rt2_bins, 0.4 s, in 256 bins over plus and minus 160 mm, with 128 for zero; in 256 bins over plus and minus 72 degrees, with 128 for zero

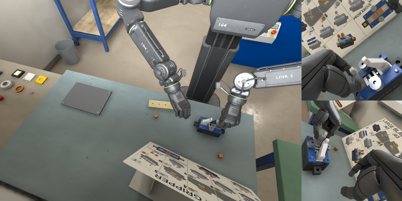R 525 -136 101, 13 18 -98, 69 69 22, 14, tips 12 21 105, 12 58 105, 5 36 62, -8 33 56, -18 33 50. L 511 24 71, 5 -2 -100, -100 3 -5, 2, tips 14 -29 104, 15 -48 105, 6 -38 53, -9 -36 47, -18 -35 43. Base. Camera 855 -166 677, -52 -18 -84, -30 95 -1

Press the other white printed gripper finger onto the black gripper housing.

0 128 128 128 128 128 128 212 128 128 128 128 128 128 128 128 128 128 128 128 128 128 128 128 128 127 128 128 128 238 128 142 132 127 114 133 128 128 128 128 128 128 128 128 128 128 128 128
